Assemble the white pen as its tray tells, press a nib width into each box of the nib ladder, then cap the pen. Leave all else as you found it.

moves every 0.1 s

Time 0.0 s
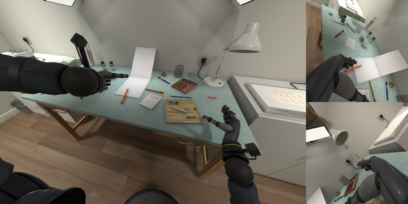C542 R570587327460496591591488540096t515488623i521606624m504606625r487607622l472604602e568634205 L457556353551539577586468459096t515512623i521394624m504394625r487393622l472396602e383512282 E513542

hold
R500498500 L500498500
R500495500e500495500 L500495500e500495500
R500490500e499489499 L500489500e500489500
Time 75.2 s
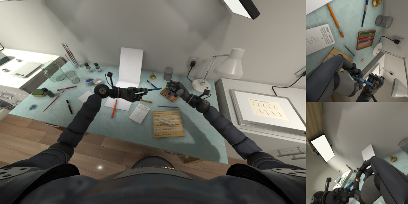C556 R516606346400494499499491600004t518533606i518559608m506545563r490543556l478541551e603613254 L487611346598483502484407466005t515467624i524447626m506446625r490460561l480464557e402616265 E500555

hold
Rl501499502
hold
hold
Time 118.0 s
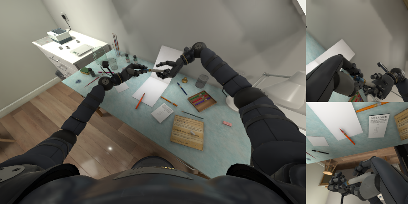C556 R506592369400498498498597477024t515527624i524566625m507567625r490540566l479539560e591578304 L487593369600501496496491401005t516466624i524447626m506446625r490460561l480464557e401609277 E500555

R501499500537500500500 L500500499462500500500
R501499500543500501500e524512478 L500500499456500501500
R501500500548501501500 L499500500451500501500
R501500500550501501500 L499500500449499501500
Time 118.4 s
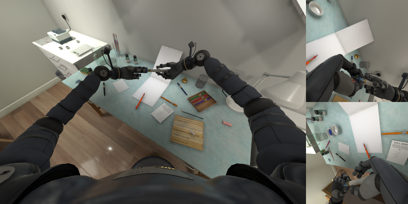C556 R506592369400499497498592539024t515528624i524566625m507567625r490540566l479539560e600584295 L487593368600500496497434425005t516467624i524447626m506446625r490460561l480464557e394596286 E500555

R500499499551501501500 L500500500449499500500
R500499499551501501500 L500499500450500500500
R500499499548501501500 L500499500453501500500
R500500500540501501500 L501499499460501501500
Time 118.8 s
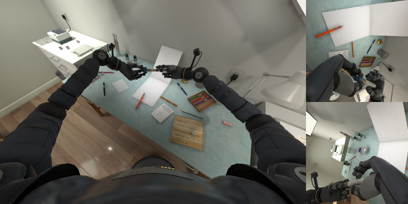C556 R506592369400500497498541591024t515528624i524566625m507567625r490540566l479539560e603595284 L487593368600498498498401489005t516466624i524447626m506446625r490460561l480464557e400587297 E500555

R500501500533501501500 L501500499467500501500
R500501499531501501500 L500500500470500500500
R499501499531501501500 L500499500470500500500
R499501499532500500500 L500499499469500500500e519487517
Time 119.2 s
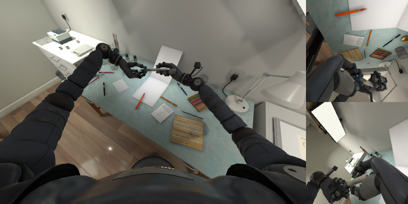C556 R506592368400500499498494600024t515528624i524566625m507567625r490540566l479539560e592611276 L487593368600498499499407536005t516466624i524447626m506446625r490460561l480464557e408582304 E500555

R500501499533501500500 L500500499469500500500
R500501499535501501500 L500500500466500500500
R500502499539501501500 L500500500463500500500
R500501500535501501500 L500499500467500500500
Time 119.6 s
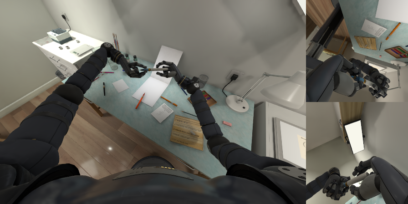C556 R507592368400500500500445584024t515528624i524566625m507567625r490540566l479539560e569622273 L487593368600498500499437577005t516466624i524447626m506446625r490460561l480464557e419577311 E500555

R500501500520501500500 L501500500482500500500
L501500500495500500500
hold
R499499499
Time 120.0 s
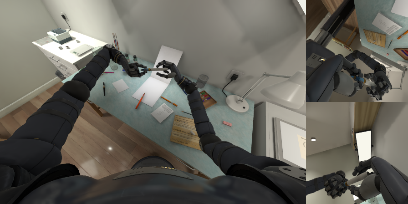C556 R507593368400500501500432573024t515528624i524566625m507567625r490540566l479539560e563622275 L487593368600498500499450587005t516466624i524447626m506446625r490460561l480464557e423576313 E500555

hold
Rt500502500i500498500m500498500
R500499500500499499500t500504500i500496500m500495500
R500498499500499497500e512497503
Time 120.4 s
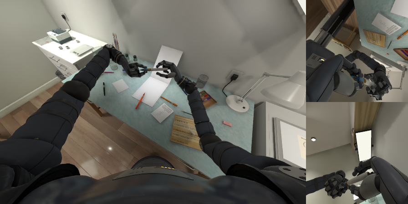C556 R506593368400501500500432573020t515529624i524564625m507565625r490540566l479539560e564621275 L487593368600498500499450587005t516466624i524447626m506446625r490460561l480464557e423576312 E500555

Rt500504500i500496500m500495500
Rt500503500i500496500m500495500
Rt500503500i500496500m500495500
R500500500t500503500i499496500m500495500
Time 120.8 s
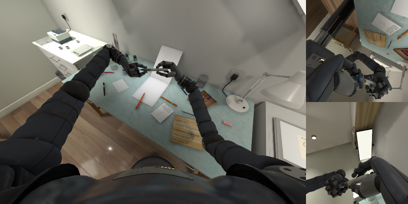C556 R506592368400503500498432573011t515533624i524559625m507559626r490540566l479539560e566621275 L487593368600498500499450587005t516466624i524447626m506446625r490460561l480464557e423576312 E500555

Rt500499500i500495500m500501500
R500500499499500500500i500495500 L500499500501500500500
R500500499486500499500i500495500 L500499500513500500500
R500500500470500499500t500503499i499499499m500498499 L500500500529499500500
